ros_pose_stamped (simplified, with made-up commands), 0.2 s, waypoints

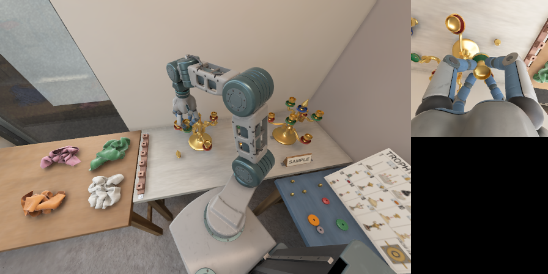R 490 -83 1037, 0 -1 -100, 84 55 -1, 32, tips 0 -21 156, 29 0 157, 0 30 157, -22 0 156. Base. Head -33 51. Camera 4 122 1549, 53 -34 -77, -54 -84 0
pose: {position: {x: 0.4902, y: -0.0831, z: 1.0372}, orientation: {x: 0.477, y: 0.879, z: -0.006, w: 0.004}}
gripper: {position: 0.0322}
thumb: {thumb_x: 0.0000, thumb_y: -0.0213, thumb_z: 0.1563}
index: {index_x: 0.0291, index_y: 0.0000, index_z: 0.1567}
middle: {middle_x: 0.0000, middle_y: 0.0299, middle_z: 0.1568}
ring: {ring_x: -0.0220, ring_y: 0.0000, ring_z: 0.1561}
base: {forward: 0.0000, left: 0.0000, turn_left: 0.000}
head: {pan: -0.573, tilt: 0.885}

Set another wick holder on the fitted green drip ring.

pose: {position: {x: 0.4906, y: -0.0845, z: 1.0272}, orientation: {x: 0.477, y: 0.879, z: -0.006, w: 0.004}}
gripper: {position: 0.0173}
thumb: {thumb_x: 0.0000, thumb_y: -0.0116, thumb_z: 0.1523}
index: {index_x: 0.0123, index_y: 0.0000, index_z: 0.1499}
middle: {middle_x: -0.0020, middle_y: 0.0109, middle_z: 0.1488}
ring: {ring_x: -0.0074, ring_y: 0.0000, ring_z: 0.1493}
base: {forward: 0.0002, left: 0.0000, turn_left: 0.000}
head: {pan: -0.572, tilt: 0.885}
